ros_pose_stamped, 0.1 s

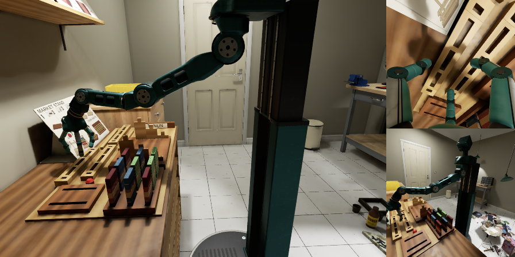R 704 -127 93, 0 0 -100, -100 4 0, 89, tips 0 -53 153, 46 27 153, -46 26 153. Base. Camera 251 776 472, -5 -95 -32, -100 6 -3
pose: {position: {x: 0.7038, y: -0.1271, z: 0.0930}, orientation: {x: 0.695, y: -0.719, z: -0.002, w: 0.001}}
gripper: {position: 0.0891}
thumb: {thumb_x: 0.0000, thumb_y: -0.0526, thumb_z: 0.1528}
index: {index_x: 0.0461, index_y: 0.0266, index_z: 0.1529}
middle: {middle_x: -0.0457, middle_y: 0.0264, middle_z: 0.1527}
base: {forward: 0.0000, left: 0.0000, turn_left: 0.000}

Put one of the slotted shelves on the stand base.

pose: {position: {x: 0.7039, y: -0.1272, z: 0.0899}, orientation: {x: 0.695, y: -0.719, z: -0.002, w: 0.000}}
gripper: {position: 0.0899}
thumb: {thumb_x: 0.0000, thumb_y: -0.0527, thumb_z: 0.1528}
index: {index_x: 0.0456, index_y: 0.0266, index_z: 0.1529}
middle: {middle_x: -0.0457, middle_y: 0.0266, middle_z: 0.1526}
base: {forward: 0.0002, left: 0.0000, turn_left: 0.001}
